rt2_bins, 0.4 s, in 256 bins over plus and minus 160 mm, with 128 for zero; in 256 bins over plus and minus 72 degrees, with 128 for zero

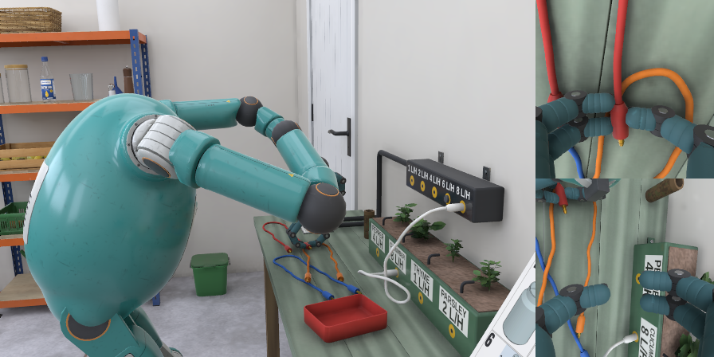R 482 -112 163, 55 17 -82, 83 -10 54, 25, tips 0 -21 130, 12 20 130, -12 21 130. L 479 22 -1, -15 -1 -99, 99 -9 -14, 8, tips 0 9 126, 12 -16 129, -12 -16 128. Base. Camera -99 -1248 497, 34 92 -20, 94 -35 -3

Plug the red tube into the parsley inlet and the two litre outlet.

0 128 128 128 128 128 128 205 128 128 128 128 128 128 128 128 128 128 128 138 128 128 128 255 128 128 129 128 128 128 128 128 128 128 128 128
